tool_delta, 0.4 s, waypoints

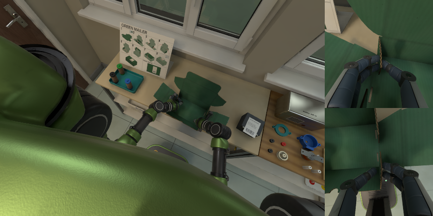R 248 838 238, 17 95 27, 86 -1 -51, 10, tips 0 -13 145, 12 15 146, -12 14 146. L 106 858 436, 34 61 71, 90 0 -43, 0, tips 0 9 145, 12 -5 144, -12 -4 147. Base. Camera 909, 0 92 39, 100 0 0

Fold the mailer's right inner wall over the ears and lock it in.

R506496503500493500490t500507500i500493500m500493500 L498493502498500501500t500479489i500516493m500517491 B500500500
